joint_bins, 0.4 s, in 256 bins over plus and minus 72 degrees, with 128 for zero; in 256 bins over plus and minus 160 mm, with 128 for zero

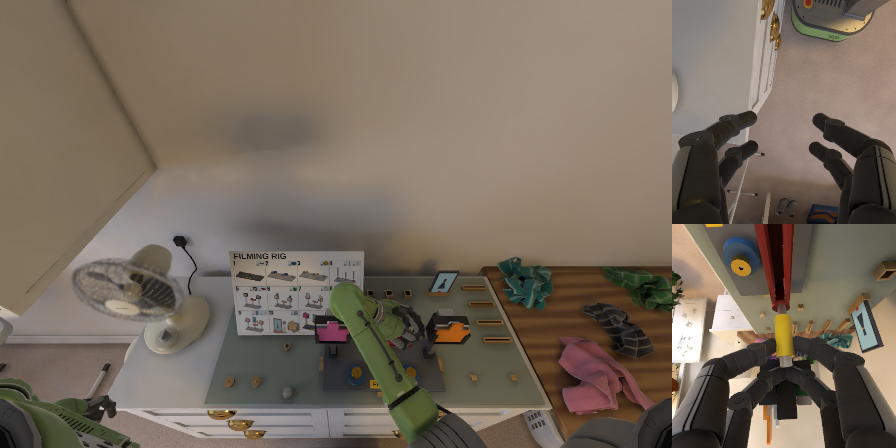R joints -28 -28 71 51 72 149 136, 406 -213 199, 1 -76 -65, 100 -1 3, 10, tips 17 -12 144, 18 14 145, -18 6 145, -18 -3 145. L joints 72 6 2 107 115 154 52, 193 550 138, 0 -1 -100, -99 -16 0, 59, tips 18 38 146, 18 -37 147, -18 -37 147, -18 37 147. Torso joints 837. Base. Camera 109 3 888, 72 0 -70, 0 -100 0

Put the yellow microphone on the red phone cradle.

128 126 132 128 125 130 125 0 128 128 128 128 128 128 128 128 128 128 128 128 128 128 128 128 128 128 128 118 128 128 128 128 128 128 128 128 128 128 128 128 128 128 128 128
